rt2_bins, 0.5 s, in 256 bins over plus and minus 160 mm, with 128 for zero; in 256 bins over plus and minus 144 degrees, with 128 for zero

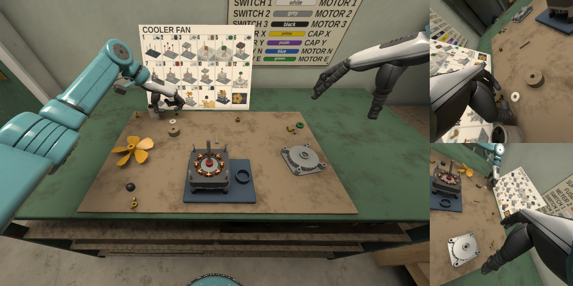R 499 -286 201, 0 0 -100, 71 71 0, 96, tips 15 -10 124, 24 104 125, 7 104 125. L 673 165 44, 0 0 -100, -26 97 0, 17, tips 17 -24 106, 17 -69 107, 6 -43 73. Base. Head 0 48. Camera 199 0 400, 67 0 -74, 0 -100 0

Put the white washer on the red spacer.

0 128 128 128 128 128 128 0 128 128 128 128 128 128 128 128 128 123 126 120 128 128 128 198 128 128 128 128 128 128 128 128 128 128 128 128 128 128
